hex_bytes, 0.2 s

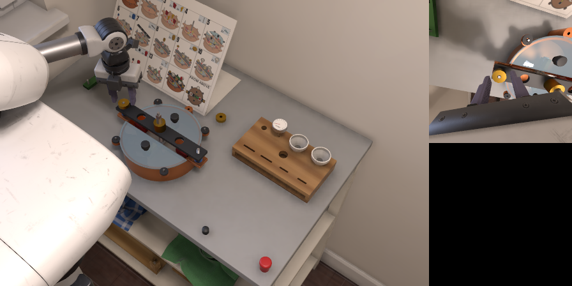R -243 1003 917, 0 100 0, 98 0 -18, 42. Base. Camera 1949, 0 80 61, 100 -1 0

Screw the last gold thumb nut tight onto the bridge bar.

86D97D76D80280362C980800800800
